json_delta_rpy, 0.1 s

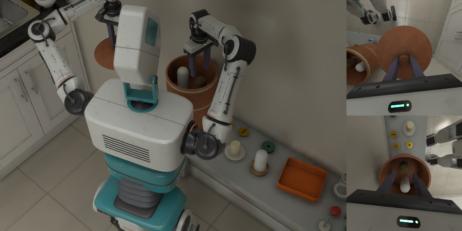R 477 -41 329, 0 0 -100, -89 46 0, 60. L 446 312 381, 0 0 -100, 0 100 0, 37. Base. Camera -755 -509 1596, 58 28 -76, 40 -92 -3

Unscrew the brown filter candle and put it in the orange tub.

{"left": {"grip": 0.00}}
